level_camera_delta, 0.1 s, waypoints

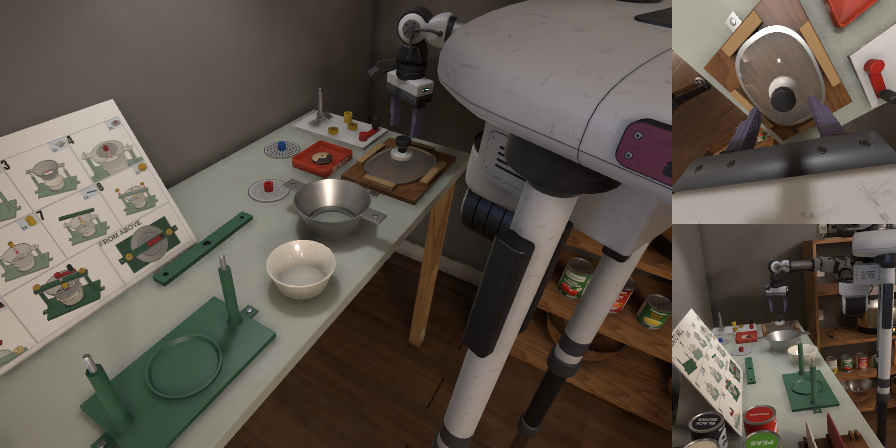R 166 440 960, 0 100 0, -51 0 86, 66. Base. Camera 1360, 0 61 79, 100 -1 0

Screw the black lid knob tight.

R500450500500499500500 B500501500
